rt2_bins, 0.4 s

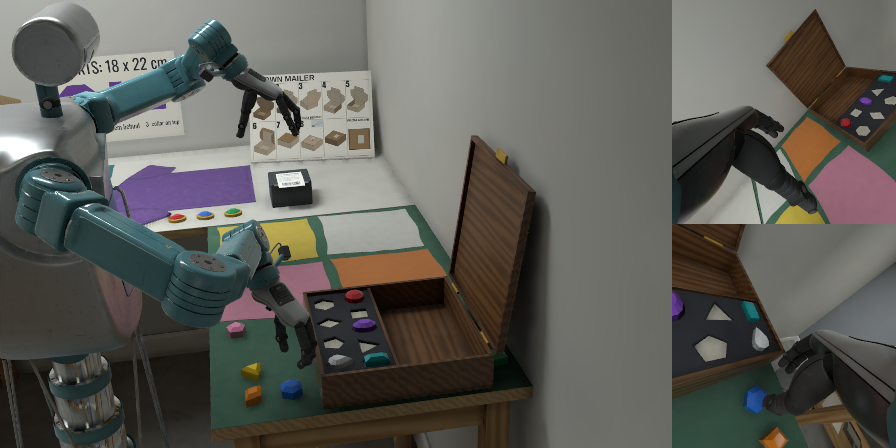R 420 -273 91, 0 0 -100, 45 -90 0, 48, tips 15 15 125, 21 78 126, 4 78 126. L 460 119 395, 0 0 -100, -97 24 0, 96, tips 15 12 123, 21 -106 124, 4 -106 125. Base. Camera 233 -1500 899, 20 89 -41, 97 -24 -5

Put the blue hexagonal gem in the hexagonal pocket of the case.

0 123 130 101 128 127 132 127 128 128 128 128 128 128 128 128 128 128 128 128 128 128 128 0 128 128 128 128 128 128 128 128 128 128 128 128
